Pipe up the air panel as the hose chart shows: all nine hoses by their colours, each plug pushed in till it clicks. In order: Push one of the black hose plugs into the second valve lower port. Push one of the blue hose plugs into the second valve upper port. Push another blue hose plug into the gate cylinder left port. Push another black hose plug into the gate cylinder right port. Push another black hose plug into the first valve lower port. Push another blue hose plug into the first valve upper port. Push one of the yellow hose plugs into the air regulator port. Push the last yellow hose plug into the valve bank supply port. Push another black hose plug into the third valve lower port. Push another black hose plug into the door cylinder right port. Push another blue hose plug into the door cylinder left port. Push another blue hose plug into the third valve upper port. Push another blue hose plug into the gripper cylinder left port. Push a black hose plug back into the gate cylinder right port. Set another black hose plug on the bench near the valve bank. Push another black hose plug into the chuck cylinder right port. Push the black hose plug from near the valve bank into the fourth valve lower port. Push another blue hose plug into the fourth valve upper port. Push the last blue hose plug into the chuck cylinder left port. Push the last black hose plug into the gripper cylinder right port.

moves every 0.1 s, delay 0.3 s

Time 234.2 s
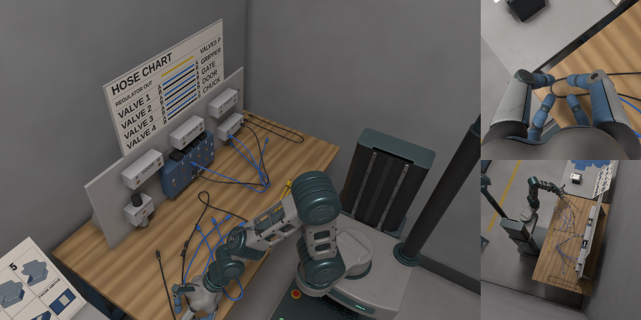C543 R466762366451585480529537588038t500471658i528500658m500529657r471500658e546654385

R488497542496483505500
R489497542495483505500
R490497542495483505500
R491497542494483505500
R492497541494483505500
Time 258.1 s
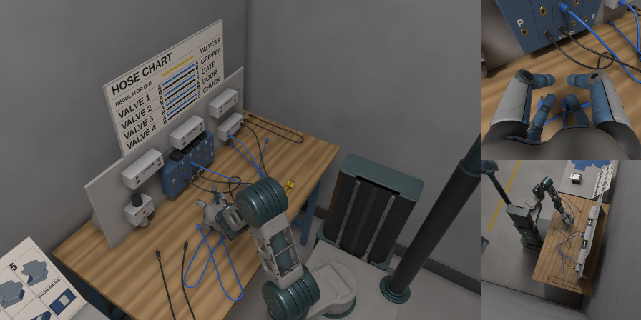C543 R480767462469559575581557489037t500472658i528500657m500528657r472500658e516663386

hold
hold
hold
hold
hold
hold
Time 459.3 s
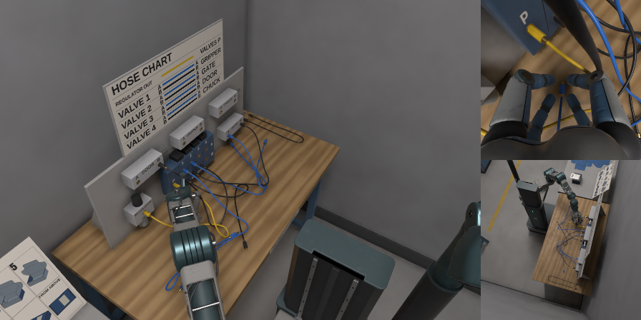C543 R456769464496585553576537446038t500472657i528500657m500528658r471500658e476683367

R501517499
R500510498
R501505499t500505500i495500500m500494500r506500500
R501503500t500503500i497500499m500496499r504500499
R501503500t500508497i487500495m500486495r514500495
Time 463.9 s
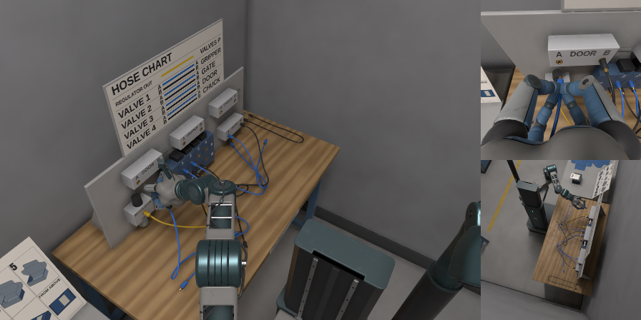C543 R434718446432556547573559536004t500490653i508500652m500513656r485500656e493668351

hold
hold
hold
hold
hold
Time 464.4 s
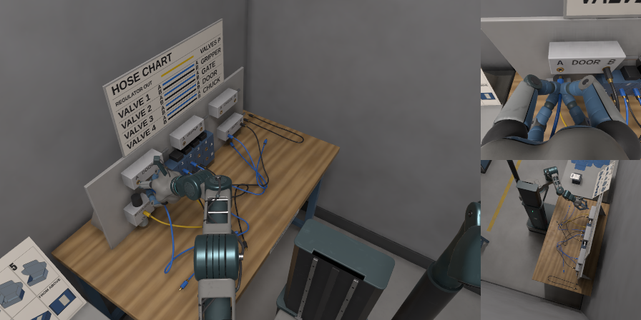C543 R432719447431556546572559536004t500490653i508500652m500513656r485500656e492669352

hold
hold
hold
hold
hold
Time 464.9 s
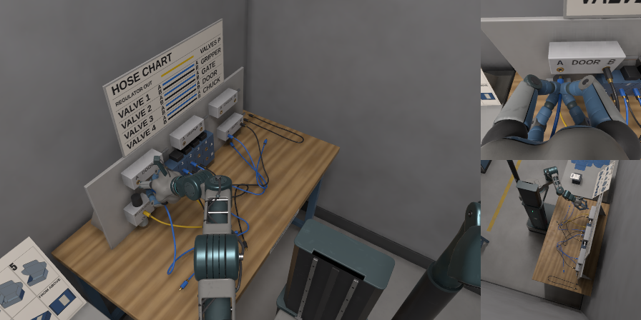C543 R432719447431556546572559536004t500490653i508500652m500513656r485500656e492669352

hold
hold
hold
hold
hold
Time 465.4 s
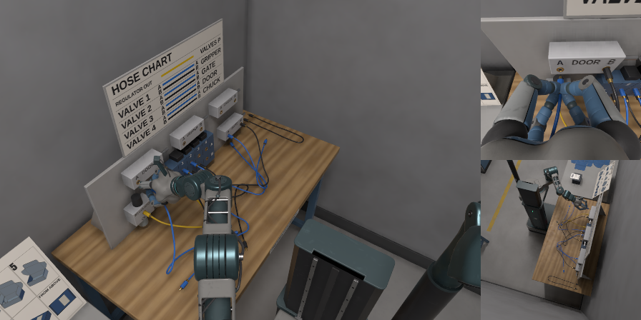C543 R432719447431556546572559536004t500490653i508500652m500513656r485500656e492669352

R500500500502499503500
R500501501505499506500
R500501501506499508500
R500500501506499509500
R500500501504499506500
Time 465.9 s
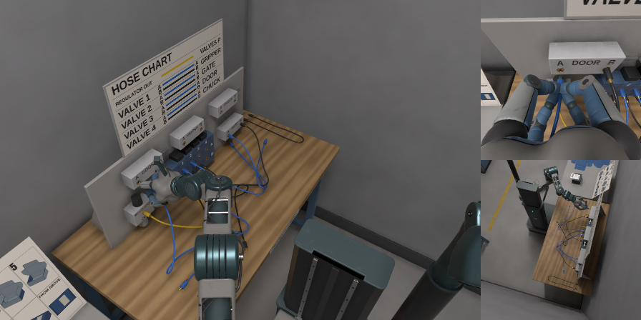C543 R432719447429551548569561539004t500490653i508500652m500513656r485500656e493669352

hold
R500500500500500501500
hold
R501500500
hold
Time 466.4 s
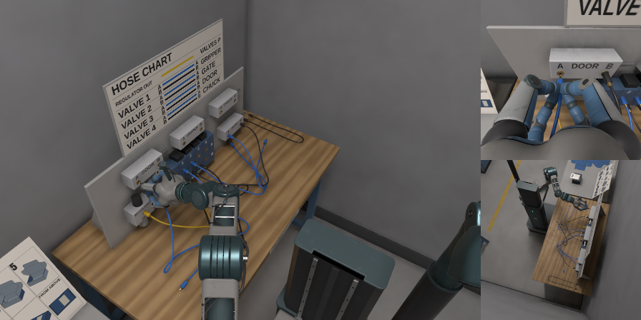C543 R431719448424542549564564543004t500490653i508500652m500513656r485500656e495671353

hold
hold
hold
R498500501501499501500
R496500502502499502500
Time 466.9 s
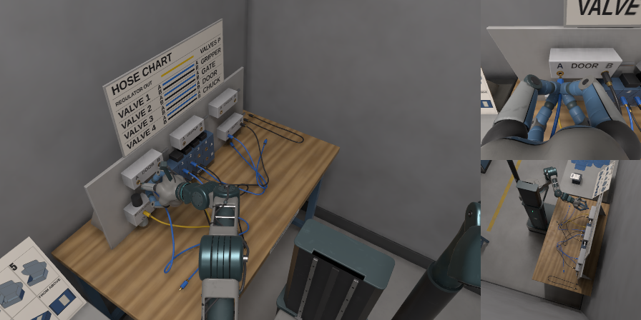C543 R432719448424542550563564543004t500490653i508500652m500513656r485500656e495671353

R495501503501499502500
R496501502
R497501502
R497500502
hold
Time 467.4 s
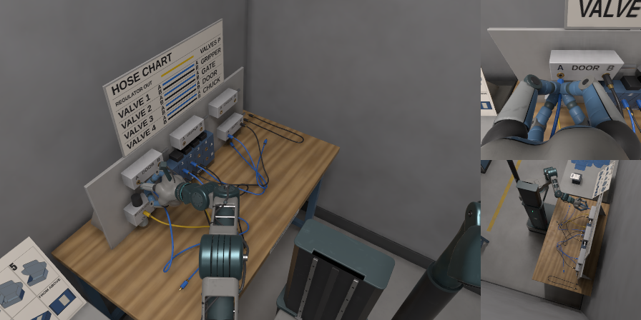C543 R430719448422539549561565545004t500490653i508500652m500513656r485500656e495672355

R498500501
Ri477500483
hold
hold
hold
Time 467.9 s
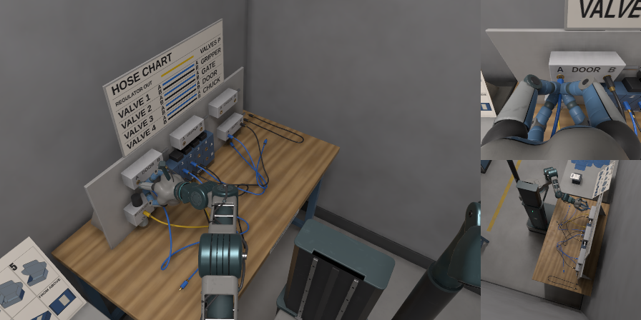C543 R429719449422539549561565545004t500490653i508500652m500513656r485500656e494673356

hold
hold
R497500501
R494500503
R492500504
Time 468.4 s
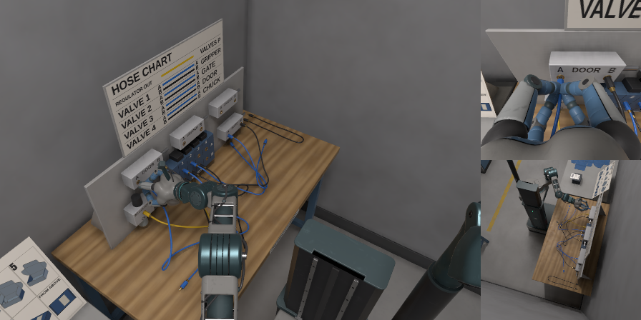C543 R429719449422539549561565545004t500490653i508500652m500513656r485500656e494673356

R491500505
R491500504
R492500504
R494501502
R495501502
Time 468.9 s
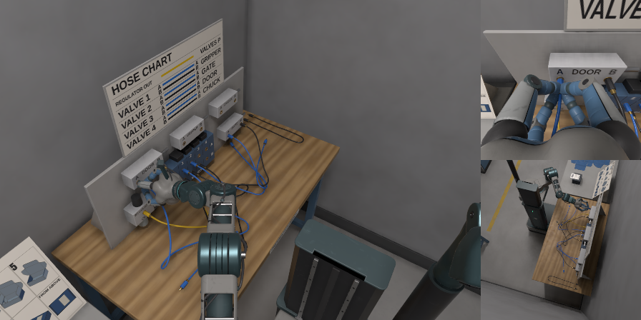C543 R427719450422539549561565545004t500490652i507500652m500513655r485500656e493673357

R497501501
R498501500
R499500500
R499500500
hold
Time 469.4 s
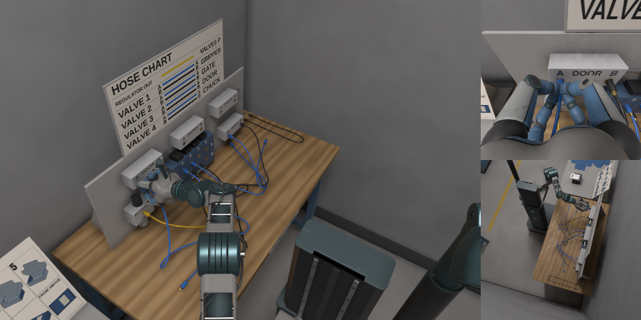C543 R427719450422539549561565545004t500490652i507500652m500513655r485500656e493673357

hold
hold
R500500500t500512493i480500486m500472480r530500479
R501500500t500500499i495500496m500488491r514500491
Rt500487504i514500504m500508500r494500500
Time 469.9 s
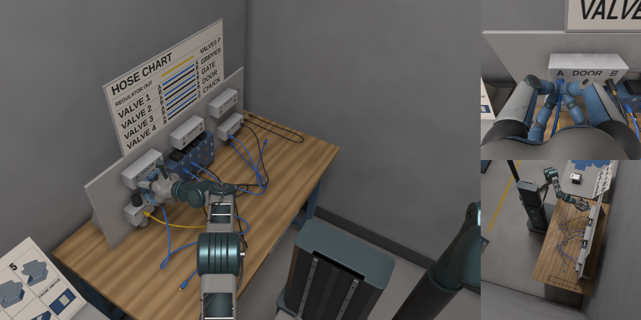C543 R427719450422539549561565545005t500489653i508500652m500514655r485500656e493673357

Rt500482505i521500506m500515502r487500502
R501499499m500516502r486500501
R502497499i511500503m500511502r490500501
R504493497m500504501r496500500
R509487495499501498500
R516481491498504497500m500499500r501500500
R521478489497507496500
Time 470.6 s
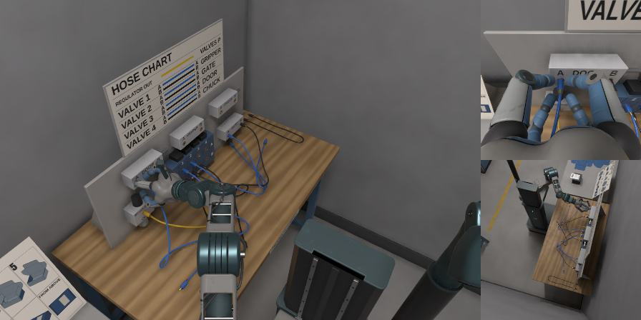C543 R428718450422539549561565545038t500472658i528500657m500529657r471500657e494672356

R523483489496511496500
R523489491496515496500
R523492491497517496500
R523494491497518496500
R523496492497518497500
